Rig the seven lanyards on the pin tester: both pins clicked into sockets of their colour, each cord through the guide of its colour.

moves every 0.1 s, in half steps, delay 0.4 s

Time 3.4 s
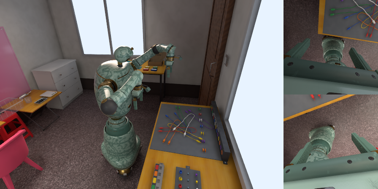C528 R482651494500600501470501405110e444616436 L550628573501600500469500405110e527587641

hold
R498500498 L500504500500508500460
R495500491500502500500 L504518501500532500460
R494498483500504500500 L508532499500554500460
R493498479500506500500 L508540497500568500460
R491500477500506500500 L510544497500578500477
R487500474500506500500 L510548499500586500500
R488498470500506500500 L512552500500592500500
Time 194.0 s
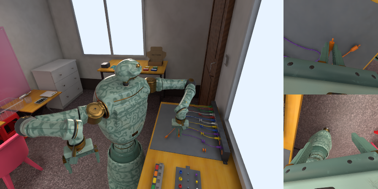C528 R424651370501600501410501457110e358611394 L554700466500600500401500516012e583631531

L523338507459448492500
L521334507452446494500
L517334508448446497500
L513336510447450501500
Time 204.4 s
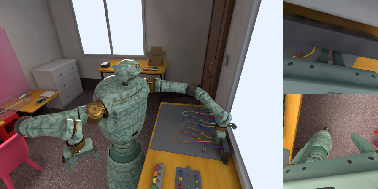C528 R424651371501600501410501457110e358611394 L614706447501600500476500403012e582633509

L496500501
L496500501500500500500
hold
hold
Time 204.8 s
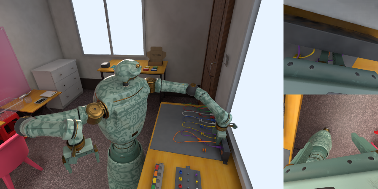C528 R424651370501600501410501457110e358611394 L615706447501600500476500403012e582633510

L500498500
hold
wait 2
L498498502500500500511
hold
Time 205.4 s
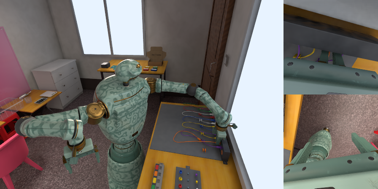C528 R425651370501600501410501457110e358611394 L615706447501600500477501403012e582633510

hold
L500490500
L496480501500500500495
L477462519500506500500
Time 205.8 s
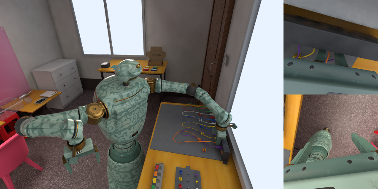C528 R424651370501600501410501457110e358611394 L614705447501600500477501403023e582633510

L454448542500514500500
L428464569500530500500
L407494588500544502500
L398514597499548504500
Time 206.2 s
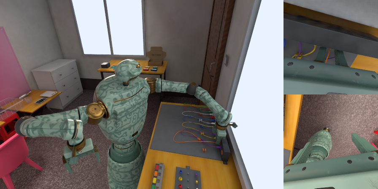C528 R425651370501600501410501457110e358611394 L613703447501600500476501403017e582631511

L396520597501546504500
L405522588502536502500
L424524573502522502500
L454518544
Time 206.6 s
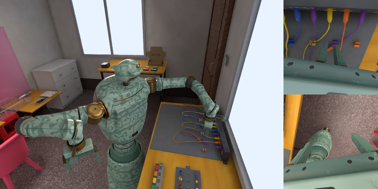C528 R424651370501600501410501457110e358611394 L597698463502600500453500412018e583627530

L481508518
L496502503500502502500
hold
hold
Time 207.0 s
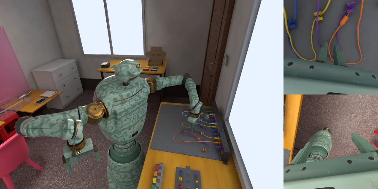C528 R424651370501600501410501457110e358611394 L580702479501600500435500424018e579629549

L502518502
L502538502
L500542502500498500500
L500534500e504506488
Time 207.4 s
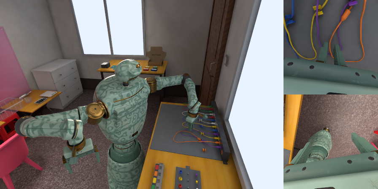C528 R424651370501600501410501457110e358611394 L579703480500600500434500425018e578630552

L500526500
L500516500
L498508502
L500502502
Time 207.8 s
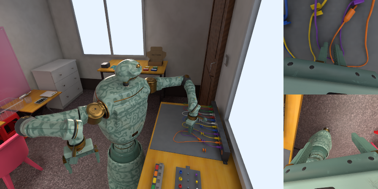C528 R425651370501600501410501457110e358611394 L579709481500600500435500424018e579632551

hold
L500500500500500500483
hold
hold
